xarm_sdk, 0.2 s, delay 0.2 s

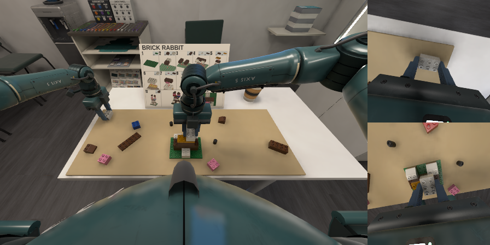R 391 -24 833, 0 0 -100, 1 -100 0, 31. L 559 376 759, 0 0 -100, 100 -6 0, 47. Base. Head 0 49. Camera 107 0 1215, 66 0 -75, 0 -100 0
right.set_servo_cartesian([391.3, -24.1, 833.0, -179.8, -0.1, 0.3])
right.set_gripper_position(236)
left.set_servo_cartesian([559.0, 376.2, 758.7, -179.9, 0.1, 86.7])
left.set_gripper_position(365)
base.move(0.0, 0.0, 0.0)
head.move(0.1, 49.0)

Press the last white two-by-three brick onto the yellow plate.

right.set_servo_cartesian([392.5, -24.9, 819.2, -180.1, 0.0, 0.3])
right.set_gripper_position(0)
left.set_servo_cartesian([558.7, 376.6, 759.1, -180.0, 0.1, 86.7])
left.set_gripper_position(283)
base.move(-0.1, 0.0, 0.0)
head.move(0.0, 49.0)
